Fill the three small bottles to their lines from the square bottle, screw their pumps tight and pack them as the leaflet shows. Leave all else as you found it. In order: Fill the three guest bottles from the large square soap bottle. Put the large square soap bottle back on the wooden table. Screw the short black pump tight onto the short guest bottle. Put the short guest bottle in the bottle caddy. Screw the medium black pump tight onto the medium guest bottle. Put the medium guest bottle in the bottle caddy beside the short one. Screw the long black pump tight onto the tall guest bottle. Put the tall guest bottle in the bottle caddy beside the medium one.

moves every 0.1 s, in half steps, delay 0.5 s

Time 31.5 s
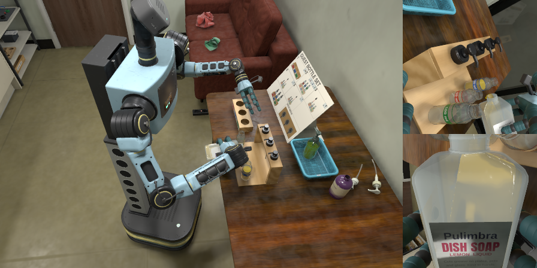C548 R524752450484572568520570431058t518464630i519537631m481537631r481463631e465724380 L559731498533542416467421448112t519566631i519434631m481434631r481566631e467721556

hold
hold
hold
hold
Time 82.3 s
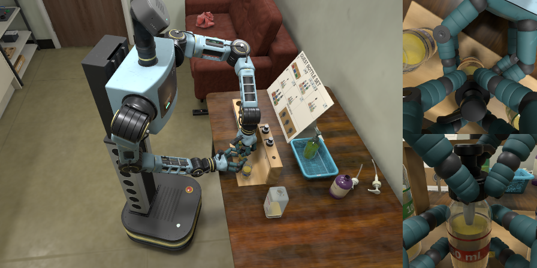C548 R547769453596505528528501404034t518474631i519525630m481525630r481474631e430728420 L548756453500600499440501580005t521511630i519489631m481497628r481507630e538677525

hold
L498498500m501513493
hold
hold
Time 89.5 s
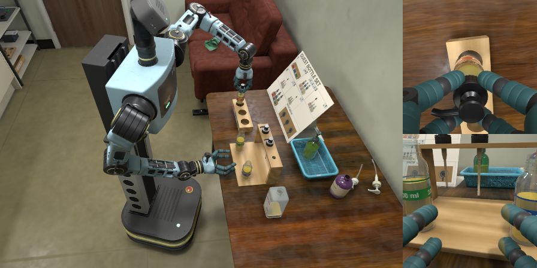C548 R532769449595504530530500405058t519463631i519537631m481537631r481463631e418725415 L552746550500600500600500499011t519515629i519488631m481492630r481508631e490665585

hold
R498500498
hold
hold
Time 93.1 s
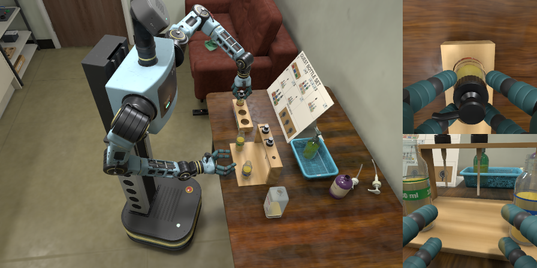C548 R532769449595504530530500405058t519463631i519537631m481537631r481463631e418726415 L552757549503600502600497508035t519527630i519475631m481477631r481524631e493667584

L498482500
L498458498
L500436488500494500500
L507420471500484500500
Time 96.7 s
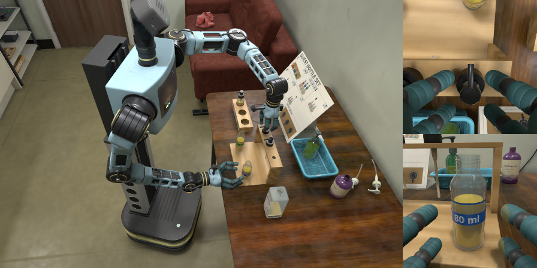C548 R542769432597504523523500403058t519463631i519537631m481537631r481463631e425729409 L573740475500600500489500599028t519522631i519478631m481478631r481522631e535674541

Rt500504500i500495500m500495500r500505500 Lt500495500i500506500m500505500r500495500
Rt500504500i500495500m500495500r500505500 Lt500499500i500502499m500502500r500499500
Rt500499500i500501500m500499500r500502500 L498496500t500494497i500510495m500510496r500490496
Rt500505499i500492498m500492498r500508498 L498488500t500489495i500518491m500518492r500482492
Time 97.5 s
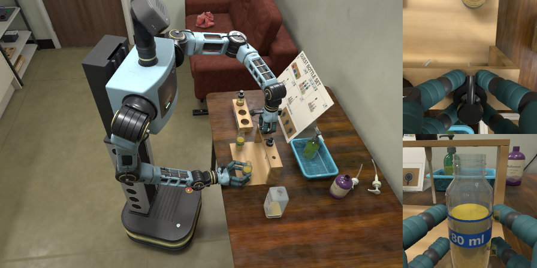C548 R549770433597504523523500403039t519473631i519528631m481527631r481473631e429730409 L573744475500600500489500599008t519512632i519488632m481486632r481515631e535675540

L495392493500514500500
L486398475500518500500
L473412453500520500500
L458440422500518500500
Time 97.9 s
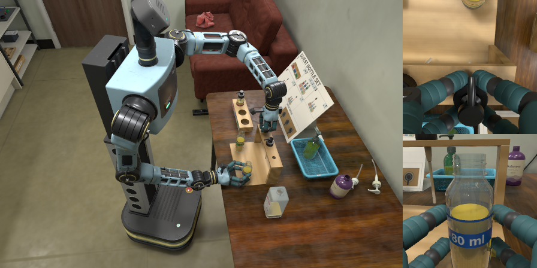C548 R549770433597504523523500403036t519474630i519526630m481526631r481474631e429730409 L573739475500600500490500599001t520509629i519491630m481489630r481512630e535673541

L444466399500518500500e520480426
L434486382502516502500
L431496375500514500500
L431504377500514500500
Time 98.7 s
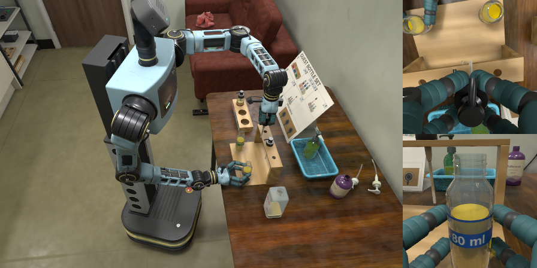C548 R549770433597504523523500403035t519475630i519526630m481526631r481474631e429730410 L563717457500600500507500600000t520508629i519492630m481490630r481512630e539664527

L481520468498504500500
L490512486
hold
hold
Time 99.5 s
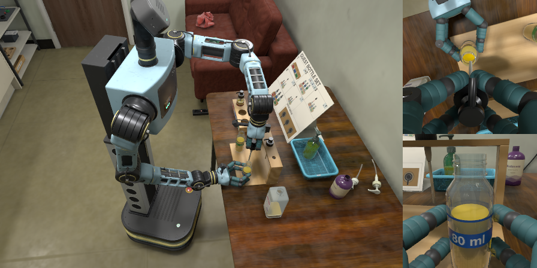C548 R549770433597504523523500403035t519475630i519526630m481526631r481474631e429730409 L550722433500600500516500599000t520508629i519492630m481490630r481512630e539667509

R498498502
hold
hold
L496510499
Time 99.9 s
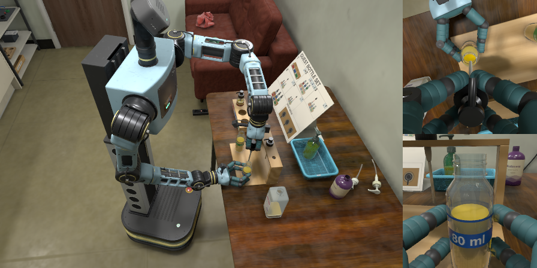C548 R549770433597504523523500403035t519475630i519526630m481526631r481474631e429730409 L550723433500600500516500599000t520508629i519492630m481490630r481512630e539667509

L496522499
L496546499
L498566500
L498584500
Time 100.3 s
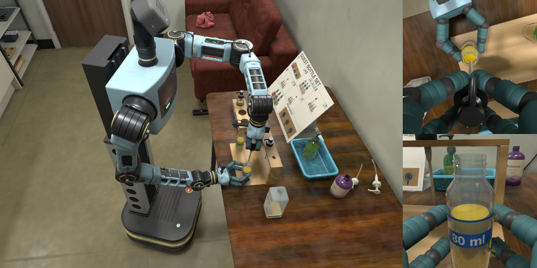C548 R549770433597504523523500403035t519475630i519526630m481526631r481474631e429730410 L550723433500600500516500599000t520508629i519492630m481490630r481512630e539667509

L498592500500500500500
L498584502
L498570502
L498556502
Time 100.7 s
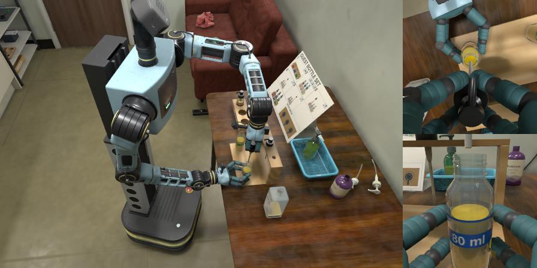C548 R549770433597504523523500403035t519475630i519526630m481526631r481474631e429730410 L550727433500600500516500599000t520508629i519492630m481490630r481512630e539670509

L498544502
L498534502
L498524502
L498516500
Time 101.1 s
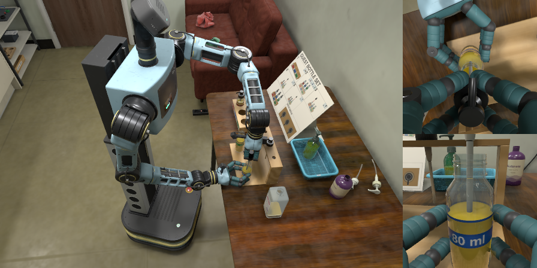C548 R549770433597504523523500403035t519475630i519526630m481526631r481474631e429730410 L550742433500600500516500599000t520508629i519492630m481490630r481512630e537676507

L498510500500504500500
L498504500500524500500
R500500502 L498502502500552500500
L500502502500588500500
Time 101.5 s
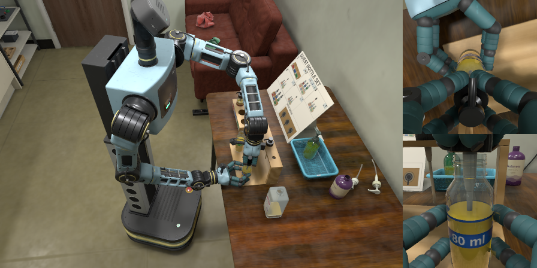C548 R549770433597504523523500403035t519475630i519526630m481526631r481474631e429730410 L550749433500600500516500599000t520508629i519492630m481490630r481512630e537679507

L500502502500618500500
L500502500500636500500
L498502500500642500500
L498502500500644500500
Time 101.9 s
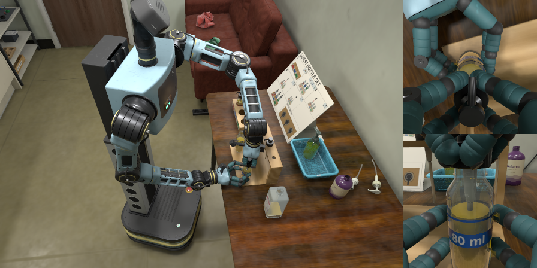C548 R549770433597504523523500403035t519475630i519526630m481526631r481474631e429730410 L550751433500600500523500597000t520508629i519492630m481490630r481512630e536679506

L498502500500646500500
L498502500500646500500
L500502500500646500500
L498502500500646498500
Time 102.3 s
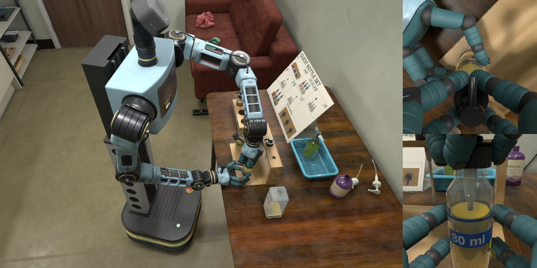C548 R549770433597504523523500403035t519475630i519526631m481526631r481474631e429730410 L550751433500600500577500564000t520508629i519492630m481490630r481512630e537678506

L498502500500646498500
L498502500500646498500
L498502500500646500500
Rt500514496i500476492m500476492r500523492 L498502500500646500500
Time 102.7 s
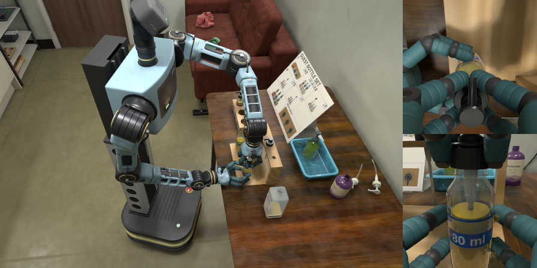C548 R549770433597504523523500403035t519475630i519527631m481526631r481474631e429730410 L550751433500600500599500487000t520508629i519492630m481490630r481512630e537677506

L498502500500646500500
L498502500500646498500
L498502500500646498500
L498502498500646498500
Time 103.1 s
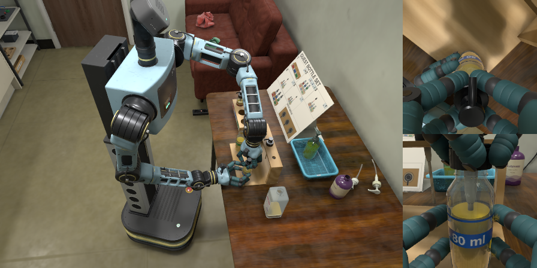C548 R549770433597504523523500403035t519475630i519527631m481526631r481474631e429730410 L550751433500600500558500419000t520507629i519492630m481490630r481512630e537676506

L498500498500646500500
L498500500500646500500
L498500500500646500500
L498500500500646500500
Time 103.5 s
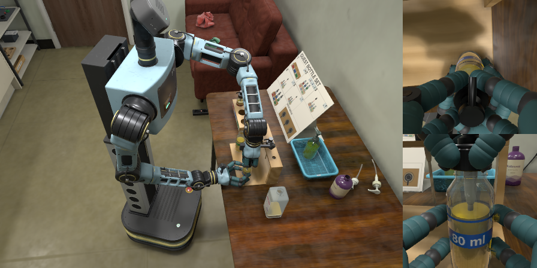C548 R549770433597504523523500403035t519475630i519526631m481526631r481475631e429730410 L550751433500600500480500402000t520507629i519492630m481490630r481512630e537675506

L498500500500644500500
L498500500500644500500
L498500500500644500500
L498500500500644500500
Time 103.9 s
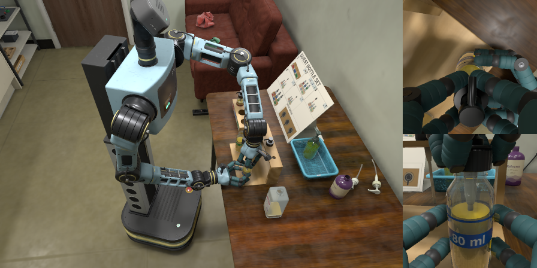C548 R549770433597504523523500403035t519475630i519526630m481526631r481475631e429730410 L550751433500600500414500449000t520507629i519491630m481490630r481512630e537674505

L498500500500640500500
L498500500500618500500
L498500500500590500500
L498500502500554502500
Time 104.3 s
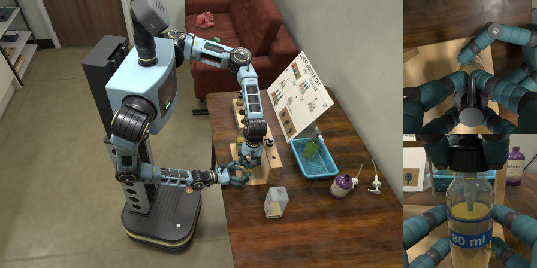C548 R549770433597504523523500403035t519475630i519526630m481526631r481475631e429730410 L550751433500600500404500528000t520508629i519492630m481490630r481512630e537674505

hold
hold
hold
hold
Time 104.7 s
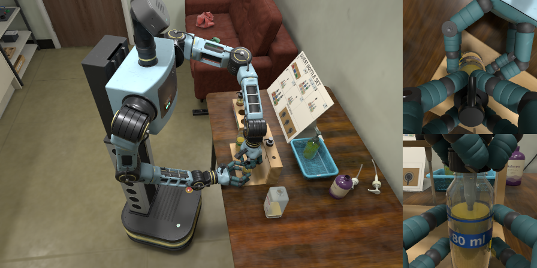C548 R549770433597504523523500403035t519475630i519526630m481526631r481475631e429730410 L550751433500600500449500586000t520508629i519492630m481490630r481512630e537673505

hold
hold
Rt500522492i500465485m500465484r500534485 Lt499493497i500516492m500515493r500483492
Rt500528488i500457477m500457476r500542477 L498498500t499501500i500505497m500505497r500493497
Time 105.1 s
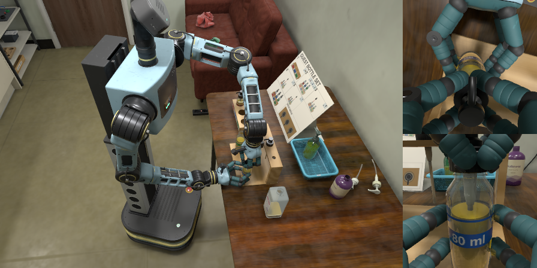C548 R549770433597504523523500403035t519475630i519526630m481526631r481475631e429730410 L550751433500600500464500593000t520508629i519492630m481490630r481512630e537673505

Rt500529487i500456476m500456475r500543476 Lt499511502i500491501m500493501r500506500
Lt499514502i500487501m500488501r500510501
Lt499513501i500486501m500488501r500510501
Lt499508501i500489501r500509501
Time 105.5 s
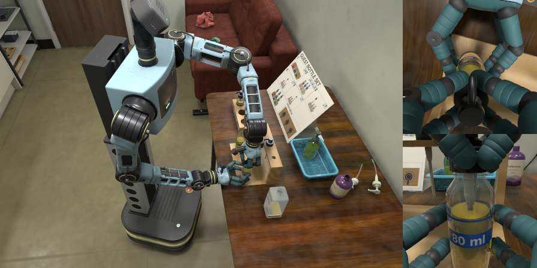C548 R549770433597504523523500403035t519475630i519526630m481526631r481475631e429730410 L550751433500600500464500593000t520508629i519492630m481490630r481512630e537673505

Lt499502500i500496500m500496500r500503500
Lm500499500
L498490502i500501500m500501500r500499500
L498472502t500499500
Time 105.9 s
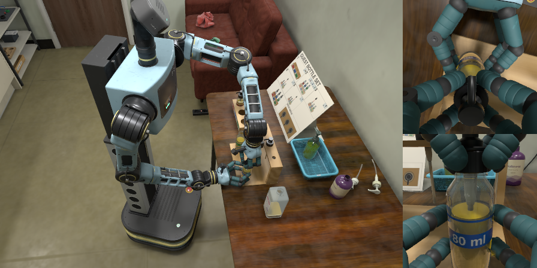C548 R549770433597504523523500403034t519476630i519526631m481526631r481475631e429730410 L550751433500600500464500593019t519519631i519483630m481483630r481518630e537673505

L498454502500484500500
L500442502500456500500
L500446500500422500500
L498462500500392500500
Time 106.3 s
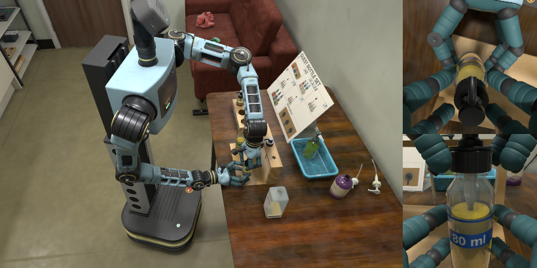C548 R549770433597504523523500403034t519476630i519526631m481526631r481475631e429730410 L550751433500600500464500593030t518523631i519477631m481477631r481523631e537673505

L498480500500372500500e500484498
Re500500502 L498492502500362500500e500490498
L498496502500358500500
L498500502500356500500
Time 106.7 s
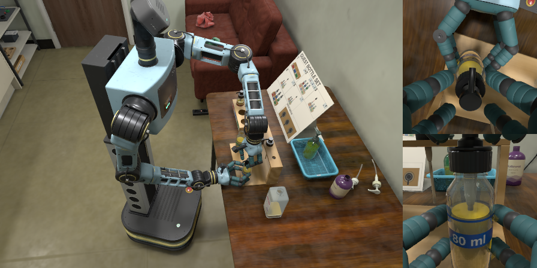C548 R549770433597504523523500403034t519476630i519526631m481526631r481475631e429730410 L550744433500600500452500588028t518522631i519477631m481478631r481522631e538669506

L500498500500356500500
L500498500500356500500
L498498500500356498500
L498498502500356498500
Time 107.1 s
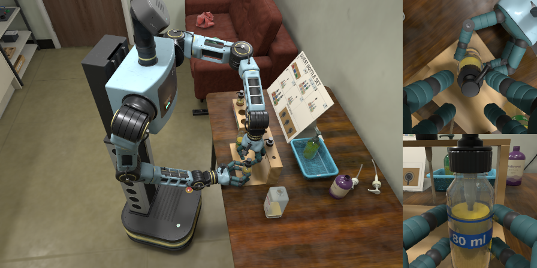C548 R549770433597504523523500403034t519476630i519526631m481526631r481475631e430730410 L550741433500600500406500535028t518522631i519478631m481478631r481522631e538667506

L498500502500356498500
L498500502500356500500
L498500500500356500500
L498498500500356500500
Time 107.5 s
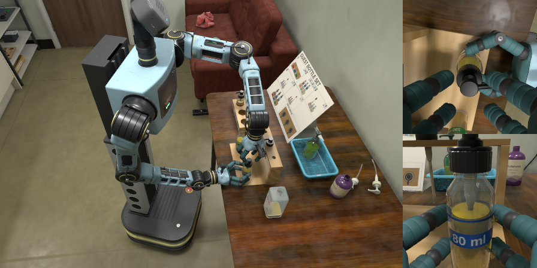C548 R549770433597504523523500403034t519476630i519526631m481526631r481475631e429730410 L550741433499600500411500455028t518522631i519478631m481478631r481522631e538668506

L498498500500356500500
L498498502500356500500
L498500502500356500500
L498500502500356500500
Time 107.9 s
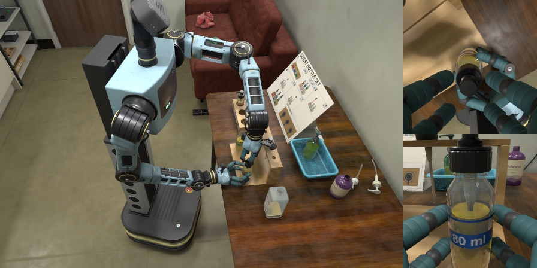C548 R549770433597504523523500403034t519476630i519526631m481526631r481475631e429730410 L550741433500600500473500404028t518522631i519478631m481478631r481522631e538668506

L498500502500356500500
L500498502500356500500e500494498
L500498500500370500500
L498498500500396500500
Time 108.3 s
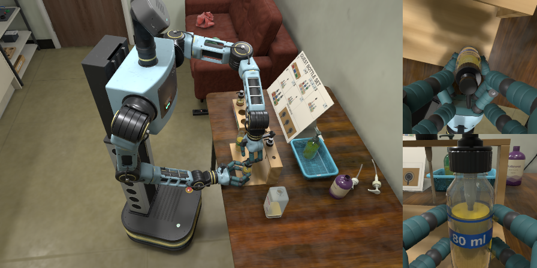C548 R549770433597504523523500403034t519476630i519526631m481526631r481475631e429730410 L550740433500600500552500415028t518522631i519478631m481478631r481522631e538668507

L498500500500430500500
L498500502500462500500
hold
hold
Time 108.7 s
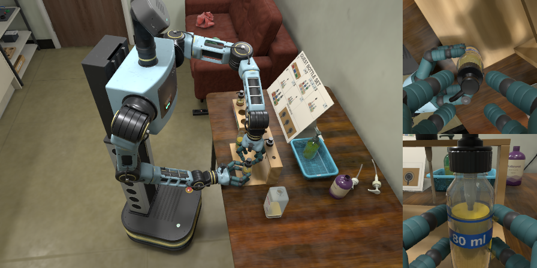C548 R549770433597504523523500403034t519476630i519526631m481526631r481475631e429730410 L550741433500600500598500480028t518522631i519478631m481478631r481522631e538668507

hold
hold
L498510502500498500500
L498522502500496500500
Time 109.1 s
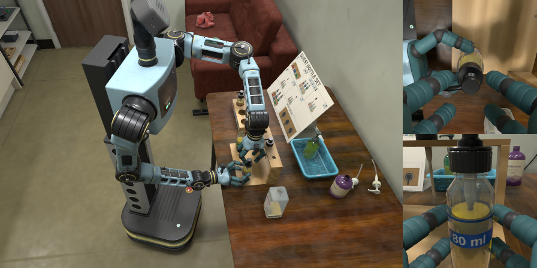C548 R549770433597504523523500403034t519476630i519526631m481526631r481475631e429730410 L550741433500600500598500519028t518522631i519478631m481478631r481522631e538668507

L498538502
L498548502t500495500i500504500m500504500r500495500
Rt499528488 L498546502
L498536502t500495500i500505500m500504500r500495500
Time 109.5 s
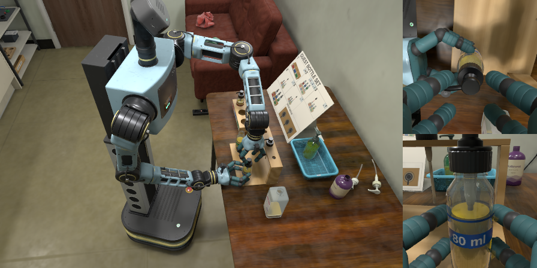C548 R549770433597504523523500403034t519476630i519526631m481526631r481475631e429730410 L550741433500600500598500520028t518522631i519478631m481478631r481522631e538668507

L500522502t500495500i500504500m500504500r500495500
Lt500495500i500504500m500504500r500495500
Lt500495500i500504500m500504500r500495500
L498500500500502498500t501500500i500504500m500504500r500495500
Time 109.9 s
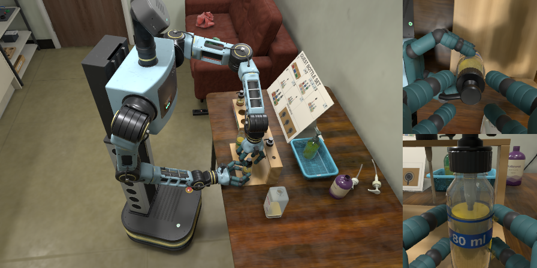C548 R549770433597504523523500403034t519476630i519526631m481526631r481475631e429730410 L550747433499600500598501522025t518520631i519479631m481479631r481521631e538671506

L498500500500516500500t500501500i500504500m500501500r500495500
L498500500500536500500t500499500i500501500r500499500
L498500500500572500500t500492497i500507497m500507497r500491496
L498502502500606500500t500487495i500516493m500516493r500483492
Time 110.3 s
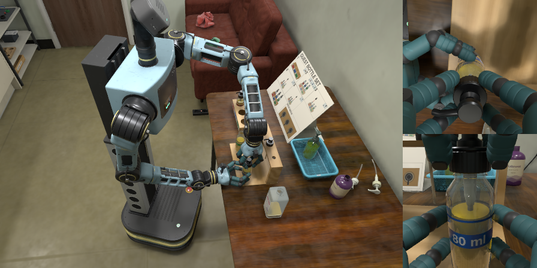C548 R549770433597504523523500403034t518476630i519526630m481526631r481475631e429730410 L550751433499600500598500522014t518514631i519484631m481484631r481515631e538673505

L498500500500630500500t500485493i500522489m500521490r500477488
L498500502500638500500r500479489
L498498502500642500500m500519491
L498498502500644500500t499488495
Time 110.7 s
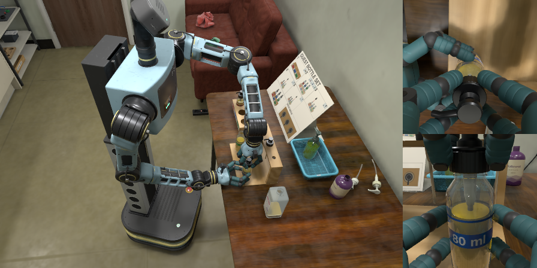C548 R549770433597504523523500403034t518476630i519526630m481526631r481475631e429730410 L550751433500600500600500510012t519514631i519485631m481485631r481513632e538673505

L498498500500644500500
L498498500500644500500
L498498500498644500500
L498498502498644500500
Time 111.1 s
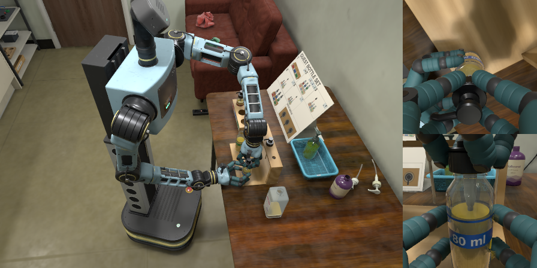C548 R549770433597504523523500403034t518476630i519526630m481526631r481475631e429730410 L550751433500600500582501442004t520509629i519489630m481489629r481510630e538673505

L498498502500642500500
L500498502500642500500
L500498502500644500500
L500498502500644500500
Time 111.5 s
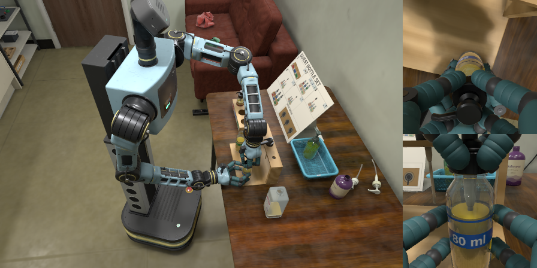C548 R549770433597504523523500403034t518476630i519526630m481526631r481475631e429730410 L550751433500600501514501401004t520509630i519489630m481490629r481510630e537673505

L498498502500642500500
L498498500500638500500
L498498500500624500500
L500498500500608500500
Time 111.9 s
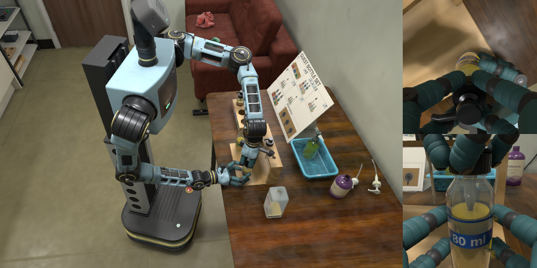C548 R549770433597504523523500403034t518476630i519526631m481526631r481475631e429730410 L550751433500600500437500422004t520509630i519489630m481490629r481510630e538672505

L500498500500590500500
L500498500500578500500
L500498500500570500500
L500498500500566500500
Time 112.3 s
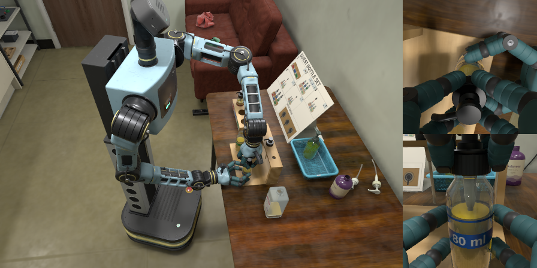C548 R549770433597504523523500403034t518476630i519526631m481526631r481475631e429730410 L550752433500600500400500491004t520509630i519489630m481490629r481510630e538672505

L500498502500556500500
L500498502500542500500
R498500502 L500498502502528500500
hold
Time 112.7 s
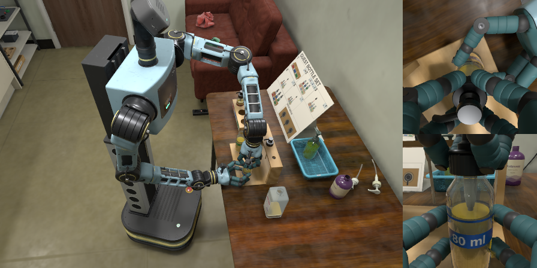C548 R549770433597504522522500403034t518476630i519526630m481526631r481475631e429730410 L550752433500600500409500542004t520508629i519489630m481491629r481510630e538672505

Rt501528488m500458477r500545474
L498498502502506498500i500522489m500511494
hold
hold
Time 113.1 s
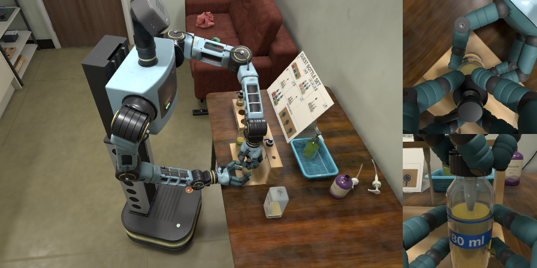C548 R549769433598504521521501402034t518475630i519526630m481525630r481474631e429730412 L550751433500600499424501565005t522509630i519487630m481495628r481507629e538672505

hold
L498500502502502498500t499494497i500511495m500506497r500491496
L498500500502498498500t500499500i500499500m500501500r500500501
L498500502504492499500t500502500i500498500m500498500r500502500
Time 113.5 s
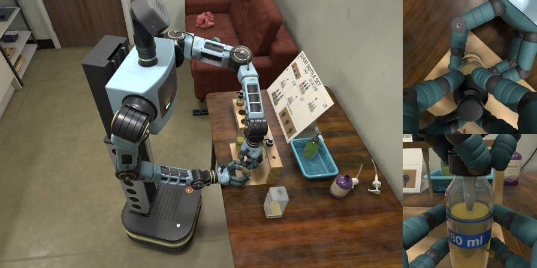C548 R549770433598504521521501402034t519475630i519525630m481524630r481474631e429730412 L551751433499600499426500568005t522509630i519487630m481495627r481507629e538672506

L498502500504488499500t499505500i500497500m500496500r500504500
L498502500502482500500t498513500i500491500m500487501r500511500
L498502500502478500500t498505501i500498500m500493502r500505501
L498500500500470500500t498509501i500493500m500485503r500510501e499496492
